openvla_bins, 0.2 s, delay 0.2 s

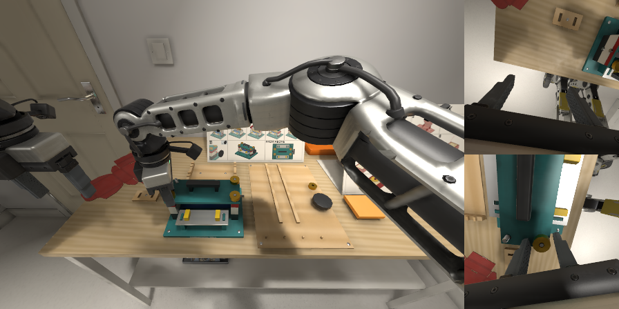R -162 104 402, 0 79 61, 34 57 -75, 38. L -336 72 308, 0 79 61, 100 0 1, 87. Base. Head 0 37. Camera 435, 0 -80 -61

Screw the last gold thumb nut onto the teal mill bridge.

128 119 121 128 128 128 89 128 128 128 128 128 128 201 128 128 128 128 128
